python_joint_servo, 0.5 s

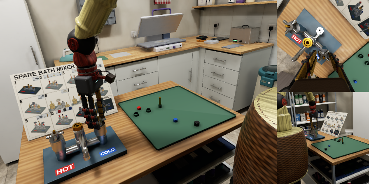R joints -38 30 32 77 0 40 -3, 535 390 132, 0 0 -100, 65 -76 0, 48. Torso joints 371. Base. Camera -20 533 486, 78 -46 -42, -54 -84 -7
arm.servo_j([-0.655, 0.530, 0.565, 1.339, 0.005, 0.704, -0.053])
arm.gripper.move(0.048)
torso.move(0.371)
base.move(0.000, 0.000, 0.000)

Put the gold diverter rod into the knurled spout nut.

arm.servo_j([-0.653, 0.504, 0.555, 1.349, 0.005, 0.731, -0.054])
arm.gripper.move(0.022)
